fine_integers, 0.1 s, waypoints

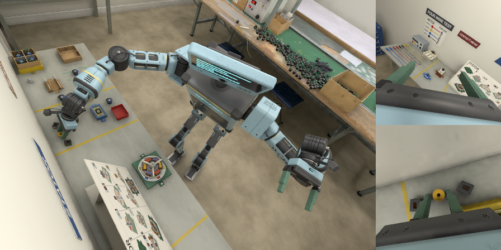R 707 -461 18, 43 -13 -89, -29 -96 0, 38. L 426 478 388, 93 17 -32, 25 -94 22, 110. Base. Camera 878 191 968, -57 -20 -79, -59 77 23
70690,-46097,1798,29594,-4337,7097,3802,42630,47766,38771,24771,5172,18097,11000,0,0,0

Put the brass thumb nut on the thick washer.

70693,-46119,1832,29591,-4343,7103,3802,42631,47764,38771,24772,5171,18098,11000,0,66,3
